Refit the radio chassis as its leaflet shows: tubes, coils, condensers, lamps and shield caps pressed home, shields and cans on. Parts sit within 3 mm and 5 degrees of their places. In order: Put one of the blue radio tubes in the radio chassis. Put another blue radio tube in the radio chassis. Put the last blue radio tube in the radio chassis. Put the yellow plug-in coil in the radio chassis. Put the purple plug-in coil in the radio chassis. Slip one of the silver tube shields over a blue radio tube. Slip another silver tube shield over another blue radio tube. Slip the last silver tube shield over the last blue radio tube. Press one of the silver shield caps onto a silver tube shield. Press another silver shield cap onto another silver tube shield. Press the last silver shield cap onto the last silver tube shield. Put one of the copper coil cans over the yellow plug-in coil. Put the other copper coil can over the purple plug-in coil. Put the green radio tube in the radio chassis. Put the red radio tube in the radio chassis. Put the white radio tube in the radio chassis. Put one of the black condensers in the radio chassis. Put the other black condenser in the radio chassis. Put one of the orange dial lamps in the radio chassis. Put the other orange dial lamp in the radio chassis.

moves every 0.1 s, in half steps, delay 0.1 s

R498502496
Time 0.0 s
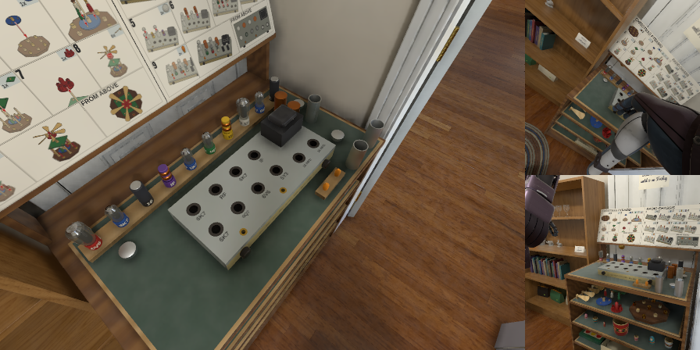C556 R524577221500600499429500571081t513490603i518589604m503590605r489590602l476588586e572499245

R497502498498502499500
R499504494491506499500
R500508488477516499500e534492543
R502512478461528498500e537494550
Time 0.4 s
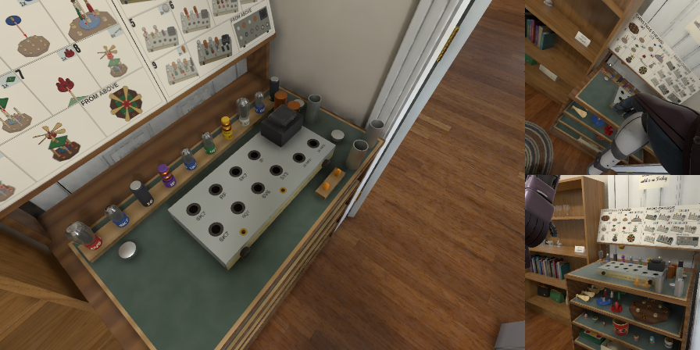C556 R524578220500600492433506574081t513490603i518589604m503590605r489590602l476588586e572499247

R503512469446542496500e537498557
R500508460428556494500e539502568
R491498454414570493500e543506577
R481482452402584490500e546512584
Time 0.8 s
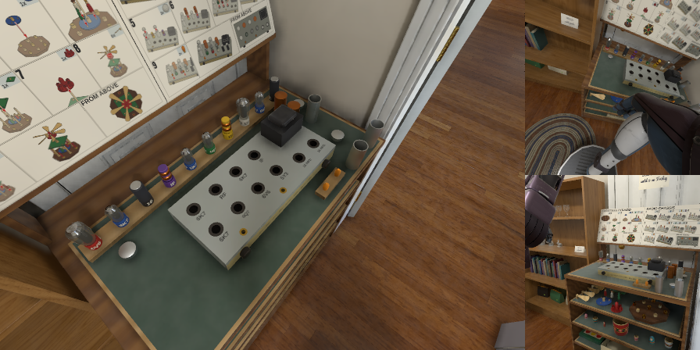C556 R524579211491585448464546581081t513490603i518589604m503590605r489590602l476588586e573501254

R466464457391600485500e550516589
R447446468381614478500e552522593
R428430494374626471500e554530597
R408420532365634466500e559536600
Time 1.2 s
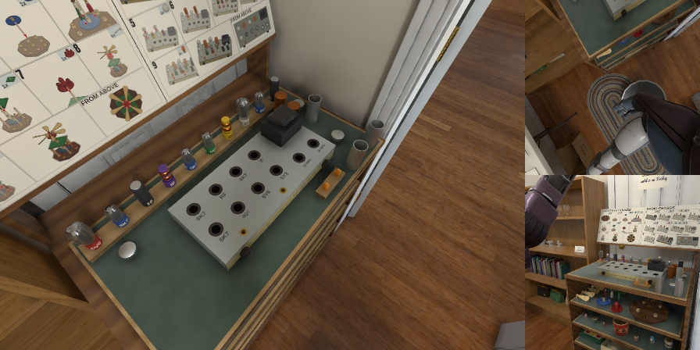C556 R514567204444531424521595523081t513490603i518589604m503590605r489590602l476588586e577505265

R396422576358640459500
R394434624351646454500
R405458670349646453500
R426490704348646455500
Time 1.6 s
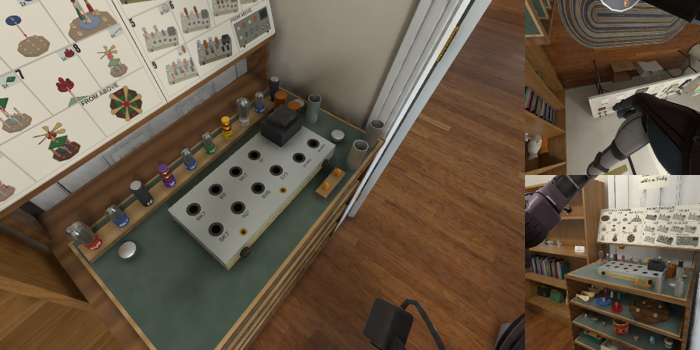C556 R492553229401509495509550414081t513490603i518589604m503590605r489590602l476588586e582513279

R456526724350644460500
R493560726356640465500
R528588715367636470500
R560608695379634474500e580558561
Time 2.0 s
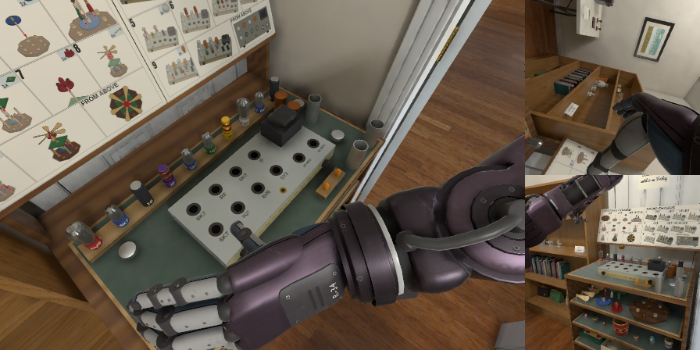C556 R490564277437561548425468442081t513490603i518589604m503590605r489590602l476588586e590524291

R583618663394626477500e577550550
R598618632407620478500e576546541
R601608598423608479500e571542534
R599596568438594482500e565538528
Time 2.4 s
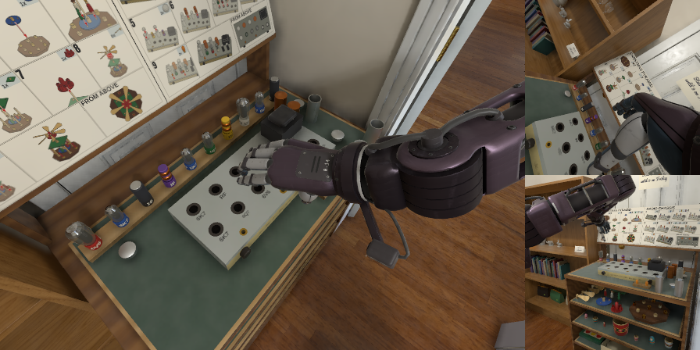C556 R511589304483595525412474539081t513490603i518589604m503590605r489590602l476588586e597533297

R590580546451580483500
R573560528466562486500
R550540515477544488500
R527524506488524492500
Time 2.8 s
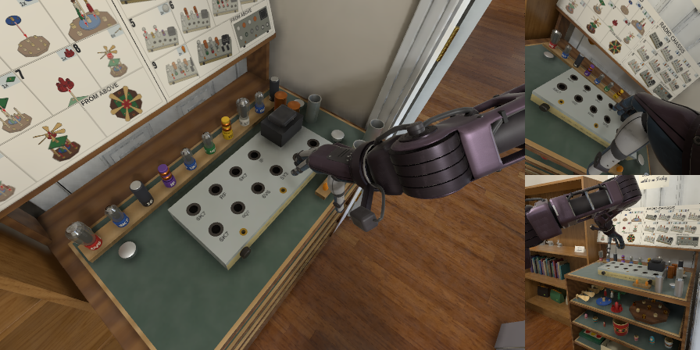C556 R527602311498600502438498578081t513490603i518589604m503590605r489590602l476588586e602537300

R510510499
hold
R499500497500500500500
hold
hold
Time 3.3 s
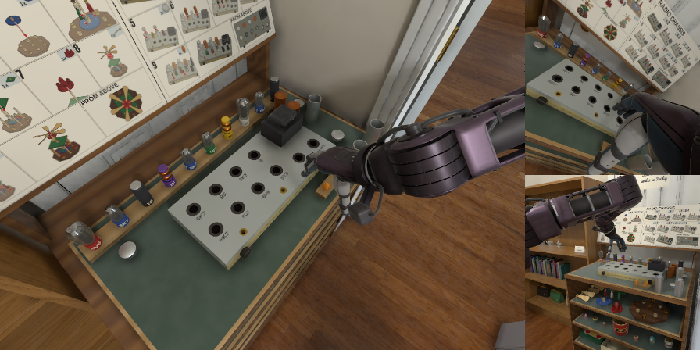C556 R528603311499600500441500581081t513490603i518589604m503590605r489590602l476588586e602538300

hold
R498500496
R496500495
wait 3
B501500501
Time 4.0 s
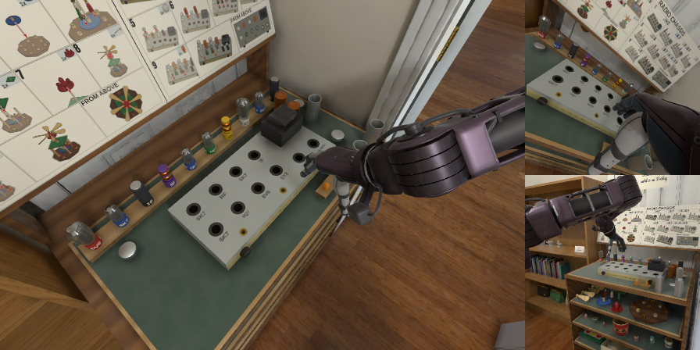C556 R528603311499600500441500581081t513490603i518589604m503590605r489590602l476588586e602538300

B507498509
B517495523
B529492538
B541490552
